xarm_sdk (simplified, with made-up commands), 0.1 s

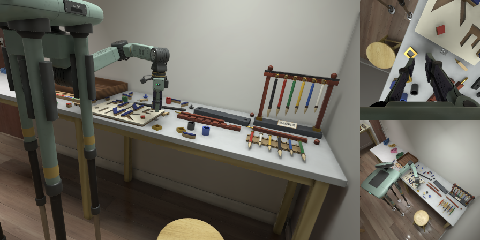R 311 -388 902, -1 0 -100, 98 22 0, 26. Base. Camera -710 -598 1243, 93 8 -36, 12 -99 8
arm.set_servo_cartesian([311.4, -387.9, 902.2, -179.8, -0.3, 102.5])
arm.set_gripper_position(183)
base.move(0.0, 0.0, 0.0)

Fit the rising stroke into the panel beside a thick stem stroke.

arm.set_servo_cartesian([287.1, -435.1, 902.2, -179.9, 0.2, 95.0])
base.move(0.0, -0.1, 0.0)
